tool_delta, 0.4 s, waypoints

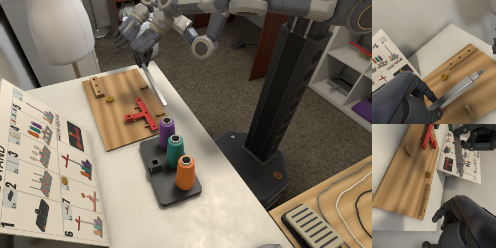R -276 550 972, -71 71 1, -1 0 -100, 24, tips 15 20 124, 15 74 125, 7 44 74, -10 40 66, -21 39 59. L -144 515 800, 0 100 0, 89 0 45, 0, tips 15 -36 124, 16 -59 125, 7 -44 65, -9 -41 57, -21 -41 52. Base. Camera 663, 2 72 69, 100 -3 0

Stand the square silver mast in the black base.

R500501499500500500501t500500500i500500500m500500500r499500500l500500500 L466490409500517500499t503472487i505526488m500500498r499499499l500499498 B500500500
